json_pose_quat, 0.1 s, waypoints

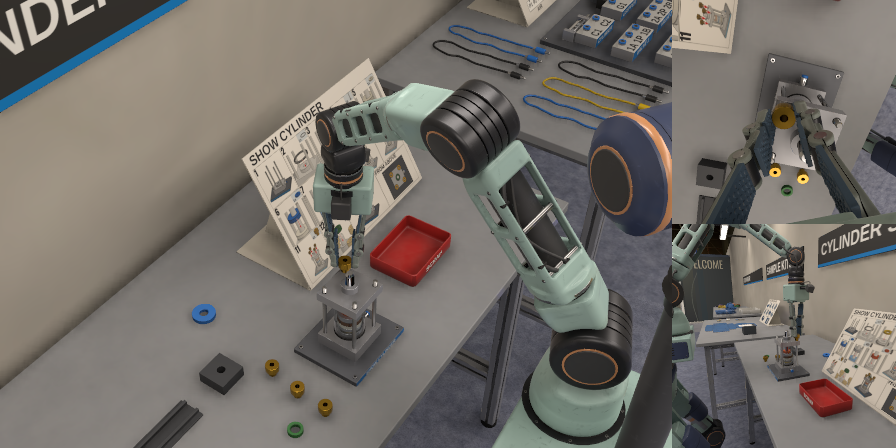R 488 -103 184, -1 -1 -100, -90 -43 1, 23. Camera -104 858 1289, 40 -62 -67, -85 -53 -1
{"arm": {"position": [0.488, -0.103, 0.184], "rotation": [0.007, 0.846, -0.533, 0.001], "gripper": 0.023}}

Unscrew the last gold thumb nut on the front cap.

{"arm": {"position": [0.489, -0.104, 0.183], "rotation": [0.005, 0.947, -0.321, -0.001], "gripper": 0.014}}
